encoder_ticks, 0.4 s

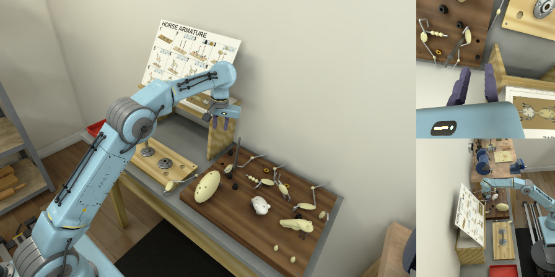R joints 4 40 -4 51 -32 108 -66, 672 -60 211, 0 0 -100, -42 91 0, 28. Torso joints 462. Base. Camera 65 -464 714, 64 46 -61, 62 -78 6
2091,2502,2001,2633,1688,3273,1294,28,462,0,0,2048

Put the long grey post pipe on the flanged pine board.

2165,2581,2054,2468,1589,3392,862,28,462,0,0,2048
